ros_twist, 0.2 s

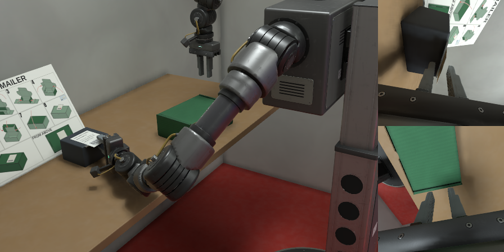R 501 -104 193, 0 0 -100, 100 -10 0, 28. L 615 347 75, 93 -36 1, -1 0 100, 24. Base. Camera -397 1262 730, 53 -74 -42, -82 -57 -5

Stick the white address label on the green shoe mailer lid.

right_twist: {linear: {x: 0.000, y: 0.000, z: 0.000}, angular: {x: 0.00, y: 0.00, z: 0.00}}
right_gripper: {position: 0.028}
left_twist: {linear: {x: 0.005, y: -0.002, z: 0.000}, angular: {x: -0.01, y: 0.01, z: -0.02}}
left_gripper: {position: 0.024}
cmd_vel: {linear: {x: 0.000, y: 0.000}, angular: {z: 0.00}}
